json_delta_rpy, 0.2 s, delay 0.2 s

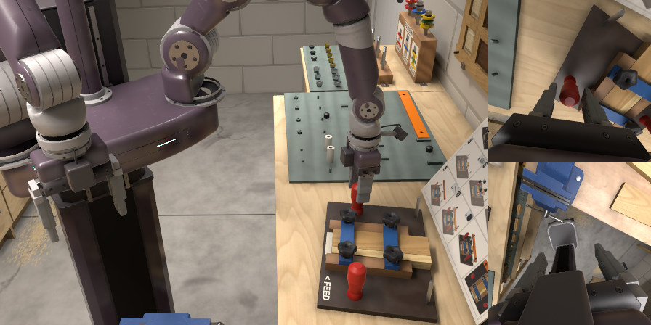R 321 -138 1162, 0 0 -100, 0 -100 0, 94. L 297 463 938, -1 0 -100, 90 -44 -1, 49. Base. Camera 957 -245 1630, -72 44 -54, 55 84 -4

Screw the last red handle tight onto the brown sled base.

{"left": {"position": {"x": -0.2, "y": -0.5, "z": 1.5}, "rotation": {"roll": 0.2, "pitch": -0.4, "yaw": 16.5}}}
